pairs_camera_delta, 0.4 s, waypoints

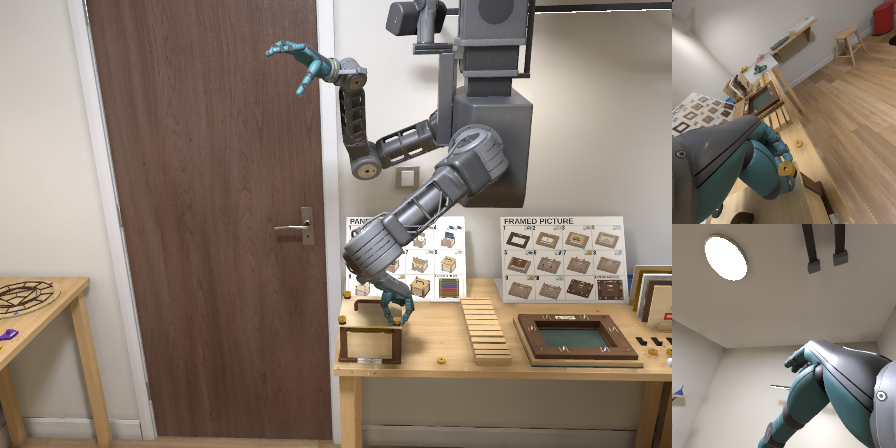R -121 -382 1490, -60 59 -54, -51 -81 -31, 96, tips 15 -12 123, 21 106 124, 4 106 125, -13 107 122. L 172 269 1692, 2 93 36, -100 2 0, 16, tips 14 -31 123, 24 -63 125, 6 -62 125, -10 -43 56. Base. Camera 992, -3 -94 -35

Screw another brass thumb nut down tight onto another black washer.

R: position x=+0 y=+0 z=+0 thumb thumb_x=+0 thumb_y=+0 thumb_z=+0 | L: position x=+0 y=-2 z=+2 rotation rx=+0.7 ry=+49.2 rz=+18.9 grip=-15 thumb thumb_x=+1 thumb_y=-14 thumb_z=-4 index index_x=-2 index_y=+9 index_z=-3 middle middle_x=+0 middle_y=+6 middle_z=-3 ring ring_x=+0 ring_y=+0 ring_z=+0 | base forward=+0 left=+0 turn_left=+0.0
